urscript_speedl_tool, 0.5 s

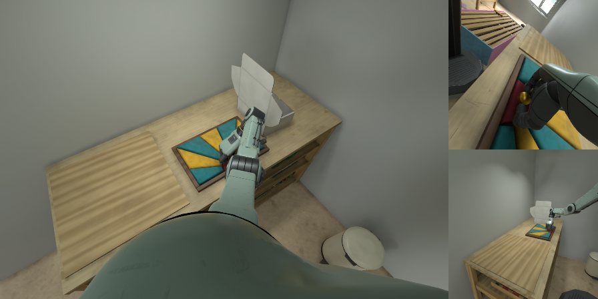R 32 836 527, 0 100 0, -89 0 -46, 17, tips 22 29 129, 23 78 131, 8 52 89, -13 48 80. Base. Camera 872, 0 82 58, 100 0 0

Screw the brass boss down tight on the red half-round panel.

speedl(in_tool([0.001, -0.001, 0.000, 0.00, 0.00, 0.00]), a=5)
rq_move(255)
set_thumb([0.003, 0.026, -0.007])
set_index([0.005, -0.017, -0.009])
set_middle([0.000, 0.000, -0.013])
set_ring([0.000, 0.000, -0.013])
set_base([0.000, 0.000, 0.000])
